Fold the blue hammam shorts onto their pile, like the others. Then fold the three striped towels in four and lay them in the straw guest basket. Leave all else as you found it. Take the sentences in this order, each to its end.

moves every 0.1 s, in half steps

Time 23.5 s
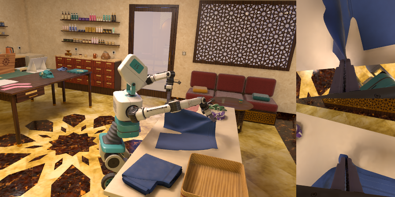C517 R653673680559576527505531405004e554621615 L552648709497599489479489403003e507607769

R492492461507502503500 L488486428
R493494466507502503500 L487490433
R495498472507502503500 L490494444497500500500
R495498476504502502500 L493496456
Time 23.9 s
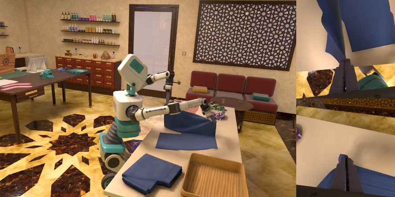C517 R651671673558575531503536407004e552621607 L549646694497599488479487403003e509605759

R497500485503502500500 L495498472
R499500491 L496498483498500501500
hold
R499498498 L500500497
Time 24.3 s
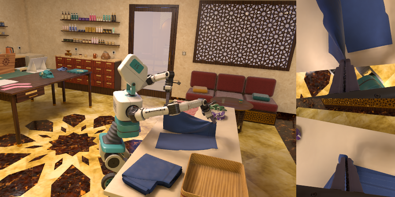C517 R651671670558575531502537407004e551622604 L548645690497599487479486403003e510605756

hold
L500500500
hold
hold
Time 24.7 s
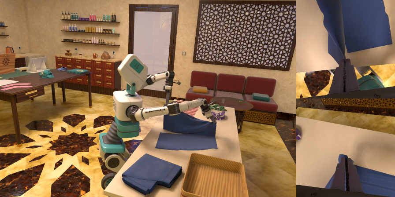C517 R651671670558575531502537407004e551621604 L548645690497599487479486403003e510605756

hold
hold
hold
hold
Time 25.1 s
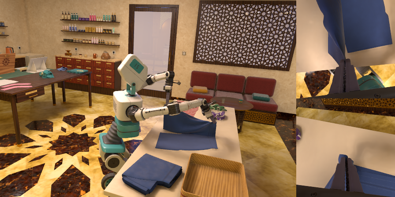C517 R651671670558575531502537407004e551621604 L548645690497599487479486403003e510605756

hold
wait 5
R500500493501500502500 L498500494
R497500485504502502500 L500502486497500500500
R494502470506502501500 L499504471496500501500
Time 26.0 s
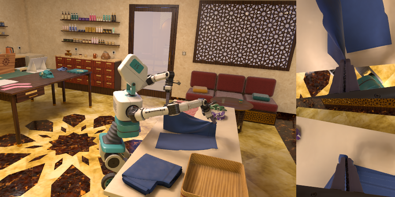C517 R650671669558575532501538407004e551622603 L548646689497599486479486403003e510605756

R493502459507502503500 L500508461494500502500
R491506450510504503500 L498512452493500500500e507504478
R489510446511504505500 L497514448491500501500e505504477
R488512445511504505500 L496516446491500501500
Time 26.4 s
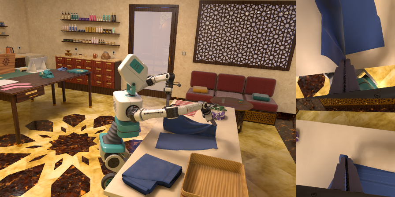C517 R648672659557574535498544410004e547624593 L548648679495598481479481404003e511607751

R489516446511504505500 L495518447491500501500
R489526449512504504500 L494518450491500501500
R490532451512504504500 L494520453491500501500
R492538454511504505500 L494522453491500501500
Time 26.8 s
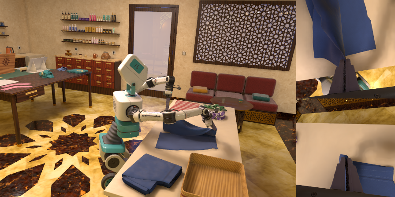C517 R646678647556572540494552415004e542630583 L546652668494597475480475405003e513610746

R492540457512504506500 L492526454493500500500
R491544463513504505500 L492530457493500500500
R493548466512504504500 L490532458494500502500
R495552472512504504500 L491534460492500503500e506514488
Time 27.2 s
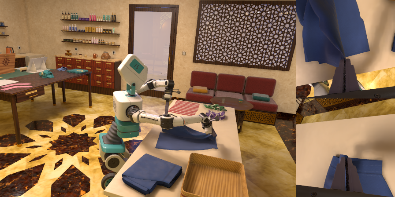C517 R644687639555571545490559420004e539636577 L544659658493595470480470407003e515613743

R495552476513504505500 L491536463491500501500
R496548481511504505500 L490534465493500500500
R498542487510504503500 L492532471496500501500
R500532493507504503500 L493522480496500501500
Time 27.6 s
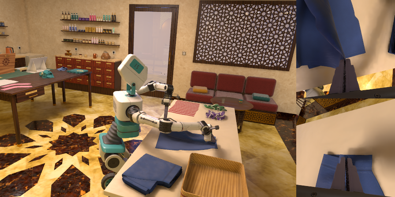C517 R643698635554568549486565425004e537642575 L542666651492594466480465408003e517617741

R499520496506502501500 L496512488
R499508498503502500500 L498506497
hold
hold
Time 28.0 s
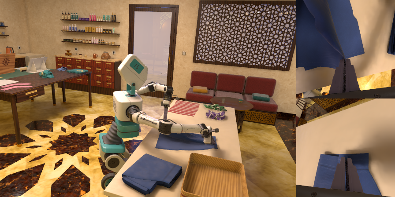C517 R643700634555567550484567428004e536643574 L542668649492593465480464409003e517618741

hold
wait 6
R500498500500500500522
R500496500
R500496500
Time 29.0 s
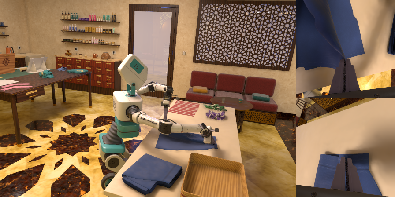C517 R643700634555567550484567427004e537643574 L542668649492593465480464409003e517618741

hold
hold
hold
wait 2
R500500493
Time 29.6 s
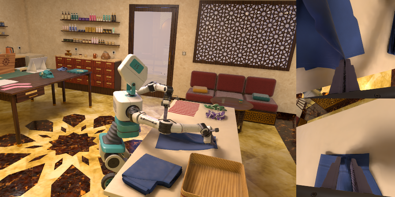C517 R643700634555567550484567427026e536643574 L542668649492593465480464409003e517618741

R497500482
R494498467
R488494455
R471478442
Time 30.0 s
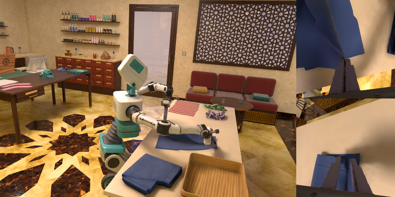C517 R641699627555567550484567427026e533644571 L542668649492593465480464409003e517618741

R459462438500498500500
R463452451497494502500
R473450472491490504500e487484492
R479454491483484507500
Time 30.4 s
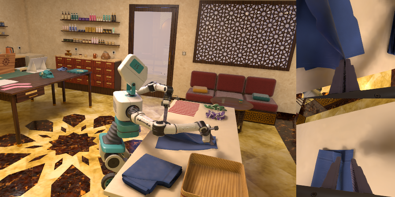C517 R634690617552569550486564425026e526643565 L542668649492593465480464409003e517618741

R476458500477480509500
R471462508474478508500
R465462513474476508500
R458462517474476508500
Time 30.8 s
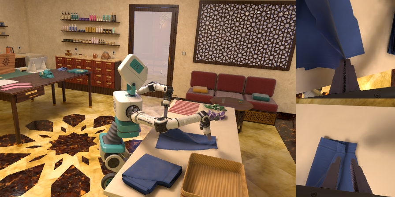C517 R626680619538582543497547412026e529638568 L542668649492593465480464409003e517618741

R453464521474478508500
R446466524474478508500
R440466530475476510500
R435468533475476510500
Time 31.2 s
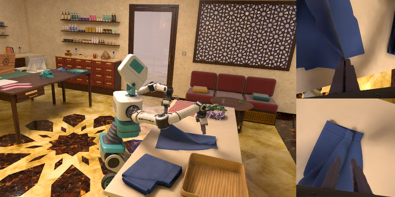C517 R616673624527590533509532406026e531632571 L542668649492593465480464409003e517618741

R431470537475476510500e507466517
R424470541474476508500
R421472544475478510500
R417476546477478509500
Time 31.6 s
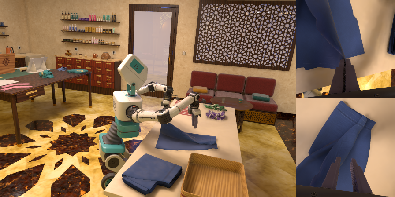C517 R600667633516597519524514404026e533625575 L542668649492593465480464409003e517618741

R419478548479478508500
R427482542481482508500
R441488534486486508500
R460492523489490505500
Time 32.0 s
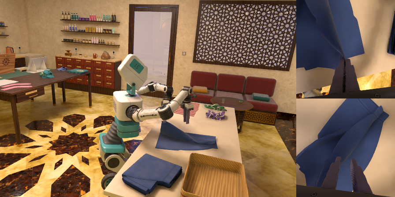C517 R583662642509599505537501407026e535620580 L542668649492593465480464409003e517618741

R476494515493494505500
R489498508
hold
hold
hold
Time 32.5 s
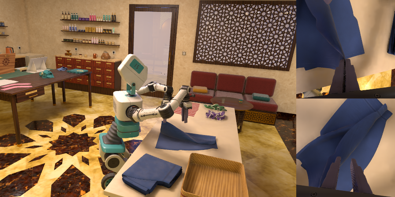C517 R581662644508600503539500408026e536618582 L542668649492593465480464409003e517618741

hold
R500500500 B500500499
R499500498 L501500502 B500500498
R499500496e495494496 B500500497
R499500496 L501500502 B500500496
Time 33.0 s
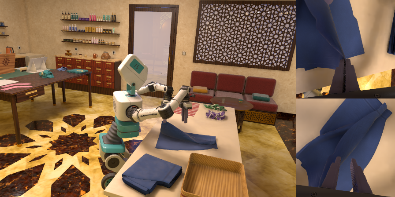C517 R581662643508600503538500408026e535618581 L542668649492593465480464409003e518618741

R499500496 L501500504500498500500 B500500494
R498500494500502500500 L502500506 B500500493
L502498506500498500500 B500500493
R498500497 L503498508500498500500 B500500492
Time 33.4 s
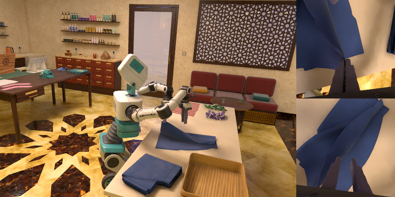C517 R579662639508600503536500407026e533618579 L541668648492593465479464409003e519618740

R498500497 L504500509500496500500 B500500490
R499500496 L504500509 B500500489
R499500496 L504500512500496500500 B500500489
R498500497500502500500 L505500514500496500500 B500500488
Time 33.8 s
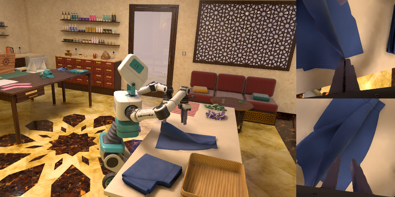C517 R578662635508600503533500406026e529618576 L541668648492593465479464409003e521618741

R498500497 L505500514500496500500 B500500487
R499500496 L505500514500496500500 B500500486
R499500496 L506500515500496500500 B500500485
R498500497 L507500517500494500500 B500500484
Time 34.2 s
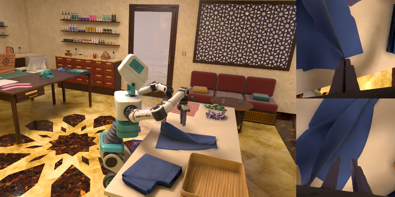C517 R575662628508600503528500404026e524618572 L541668647491593465478464409003e523618741

R498500497500502500500 L507500517500494500500 B500500483
R498498497 L507500520500494500500 B500500482
L508498521500494500500 B500500482
R499500498 L508500521500494500500 B500500481
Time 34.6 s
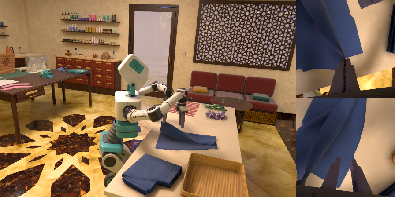C517 R572662622508600502523500403026e517619568 L541668647491593465477464409003e526617741

L508500521500492500500 B500500480
R499500496 L508500521501492502500 B500500480
R498500497 L510498525500492500500 B500500479
R498500497500502500500 L510500525500492500500e497494527 B500500478
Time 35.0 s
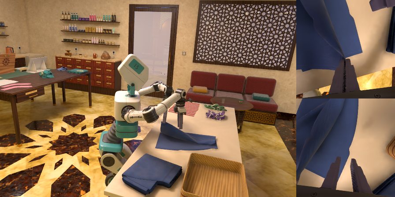C517 R567662613508600502516500401026e510619564 L540668646491593465477464410003e530617742

L510500525500492500500e495492528 B500500478
R499500498 L510498527500492500500 B500500478
R499500498 L510500527500492500500 B500500477
L511500526500492500500 B500500476
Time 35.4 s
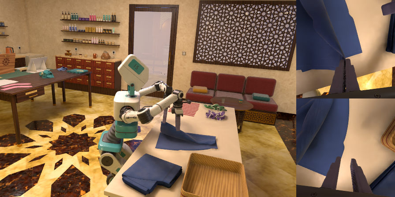C517 R562662605509600501508500400026e501619560 L540668646491593465477464410003e534616742

R499500498 L511500526500492500500 B500500476
R499500498 L511500529500490500500 B500500476
L511500529500490500500 B500500476
L511498529500492500500 B500500476
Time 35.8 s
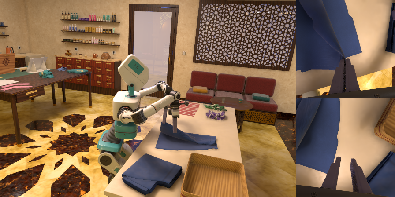C517 R555662597509600500501500400026e491620556 L540668645491593465476464410003e538616743

R499500498 L512500531501492502500 B500500475
L512500531501490502500 B500500475
L511500529500490500500 B500500475
L512500531500490500500 B500500475
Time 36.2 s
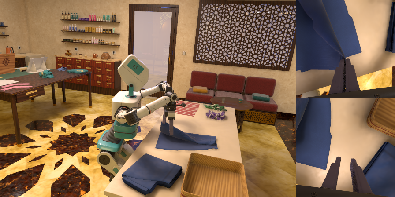C517 R548662589509600500493500400026e481620554 L540668645490593465476464410003e543616743

L512500531500490500500e494492533 B500500475
L512500531500490500500 B500500475
L512498531500490500500 B500500475
L514498530500490500500 B500500475
